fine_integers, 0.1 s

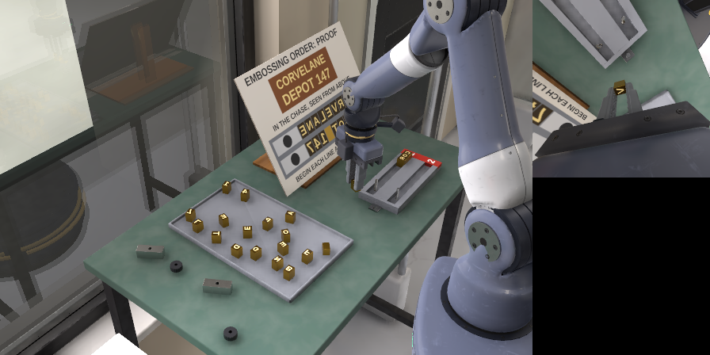R 350 -280 78, 1 0 -100, -71 71 0, 19. Base. Camera 212 780 874, 25 -76 -60, -95 -30 -2
34967,-28017,7796,-11996,28972,6,1929,0,0,0

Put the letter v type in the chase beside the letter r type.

31732,-34661,7738,-14525,27888,-115,1453,-15,6,-1
